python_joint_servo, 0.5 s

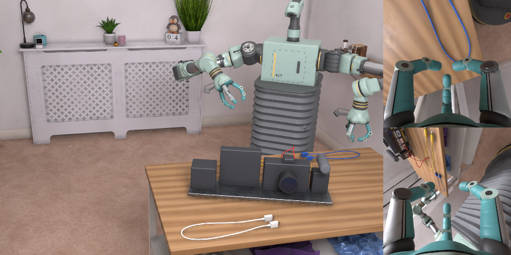R joints 46 64 -33 130 119 -79 -111, 414 -178 190, 26 70 -67, -93 -1 -37, 56, tips 0 -36 147, 31 18 146, -31 18 147. L joints 92 68 -96 116 -124 103 -130, 414 360 86, 0 0 -100, -82 -57 0, 24, tips 0 20 133, 18 -10 133, -17 -10 133. Torso joints 248. Base. Camera 2400 328 854, -88 -32 -36, -35 94 2
right.servo_j([0.803, 1.120, -0.572, 2.274, 2.084, -1.374, -1.941])
right.gripper.move(0.056)
right.move_thumb(0.000, -0.036, 0.147)
right.move_index(0.031, 0.018, 0.146)
right.move_middle(-0.031, 0.018, 0.147)
left.servo_j([1.601, 1.193, -1.678, 2.025, -2.160, 1.803, -2.269])
left.gripper.move(0.024)
left.move_thumb(0.000, 0.020, 0.133)
left.move_index(0.018, -0.010, 0.133)
left.move_middle(-0.017, -0.010, 0.133)
torso.move(0.248)
base.move(0.000, 0.000, 0.000)

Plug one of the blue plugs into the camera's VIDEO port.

right.move_thumb(0.000, -0.035, 0.147)
left.servo_j([1.412, 1.160, -1.698, 1.960, -2.214, 1.596, -2.164])
